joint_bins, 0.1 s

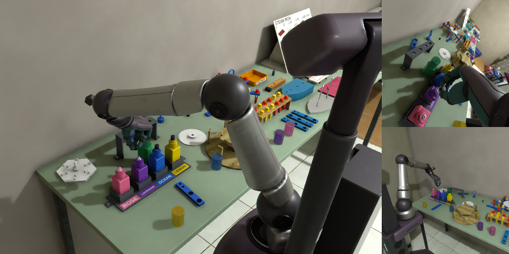R joints -39 29 -23 84 -26 77 109, 541 76 176, 1 0 -100, 12 -99 0, 7, tips 15 35 124, 24 57 125, 6 58 125, -10 42 57, -21 41 52. Torso joints 606. Base. Camera -188 667 880, 54 -63 -56, -74 -67 5

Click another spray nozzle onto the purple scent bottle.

129 130 128 127 131 130 132 0 128 128 128 128 128 128 128 128 128 128 128 128 128 128 128 128 128 128 128
